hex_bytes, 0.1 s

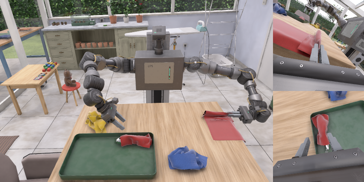R -100 632 811, 64 77 -1, -2 0 -100, 55. L 562 741 1011, -100 -7 1, 3 -24 97, 6. Base. Camera 756, -2 48 88, 100 4 0

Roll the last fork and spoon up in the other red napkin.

8008008008008008007F08047F47FE7FF7FE71CF45800800800
